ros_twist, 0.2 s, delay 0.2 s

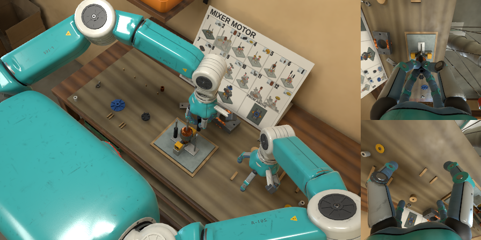R 437 -308 120, 1 0 -100, 9 100 0, 114, tips 0 -64 123, 64 0 123, 0 64 123, -64 0 123. L 416 -96 221, 0 0 -100, -70 -71 0, 8, tips 0 10 123, 9 0 123, 0 -10 122, -13 0 123. Base. Camera -55 -352 1034, 45 31 -84, 64 -77 6

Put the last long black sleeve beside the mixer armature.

right_twist: {linear: {x: 0.000, y: 0.000, z: 0.000}, angular: {x: 0.00, y: 0.00, z: 0.00}}
right_gripper: {position: 0.115}
right_thumb: {thumb_x: 0.000, thumb_y: 0.000, thumb_z: 0.000}
right_index: {index_x: 0.000, index_y: 0.000, index_z: 0.000}
right_middle: {middle_x: 0.000, middle_y: 0.000, middle_z: 0.000}
right_ring: {ring_x: 0.000, ring_y: 0.000, ring_z: 0.000}
left_twist: {linear: {x: -0.001, y: 0.003, z: -0.002}, angular: {x: 0.00, y: 0.00, z: 0.00}}
left_gripper: {position: 0.000}
left_thumb: {thumb_x: 0.000, thumb_y: 0.004, thumb_z: -0.005}
left_index: {index_x: 0.005, index_y: 0.000, index_z: 0.000}
left_middle: {middle_x: 0.000, middle_y: 0.000, middle_z: 0.000}
left_ring: {ring_x: 0.000, ring_y: 0.000, ring_z: -0.005}
cmd_vel: {linear: {x: 0.000, y: 0.000}, angular: {z: 0.00}}
